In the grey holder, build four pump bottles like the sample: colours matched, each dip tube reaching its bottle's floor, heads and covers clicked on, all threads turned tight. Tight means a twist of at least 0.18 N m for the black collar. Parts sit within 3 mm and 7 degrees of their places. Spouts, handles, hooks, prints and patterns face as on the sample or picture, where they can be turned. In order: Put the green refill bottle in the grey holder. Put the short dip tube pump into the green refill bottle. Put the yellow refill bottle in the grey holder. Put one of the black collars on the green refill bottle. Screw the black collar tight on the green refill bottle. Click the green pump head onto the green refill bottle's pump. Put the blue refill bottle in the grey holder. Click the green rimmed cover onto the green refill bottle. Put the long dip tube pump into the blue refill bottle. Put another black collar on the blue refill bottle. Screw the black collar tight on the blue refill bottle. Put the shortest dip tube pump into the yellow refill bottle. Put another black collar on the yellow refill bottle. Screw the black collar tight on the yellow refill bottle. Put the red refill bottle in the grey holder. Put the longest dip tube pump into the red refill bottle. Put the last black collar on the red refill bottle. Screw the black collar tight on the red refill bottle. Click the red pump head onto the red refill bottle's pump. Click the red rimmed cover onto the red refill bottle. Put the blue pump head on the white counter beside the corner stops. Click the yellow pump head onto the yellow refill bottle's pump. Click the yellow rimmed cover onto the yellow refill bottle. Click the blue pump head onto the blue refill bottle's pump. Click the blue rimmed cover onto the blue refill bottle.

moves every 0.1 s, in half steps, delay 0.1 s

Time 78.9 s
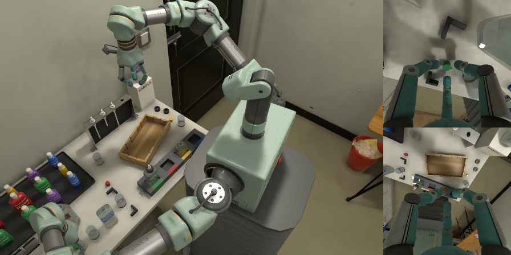C550 R444670452500600500573500568024t500480646i517510646m483510647e508625480 L392757331500600500478500598033t500524646i521488646m478487646e438675281

L503508501t500496500i496502500m503502500
Lt500496500i496502500m503502500
Lt500496500i496502500m503502500
Lt500496500i496502500m504502500
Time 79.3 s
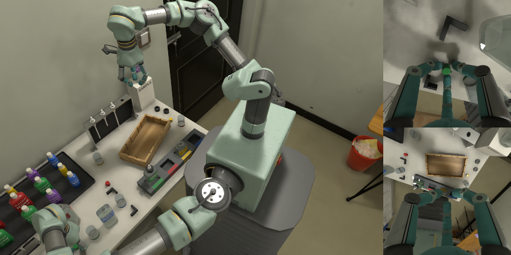C550 R444670452500600500573500568024t500480646i517510646m483510647e508625480 L392759331500600500478500598024t500519646i517490647m481490646e437677282

Lt500496500i496503500
Lt500496500i496503500m504502500
Lt500496500i496503500m504502500
Lt500501500i500500499
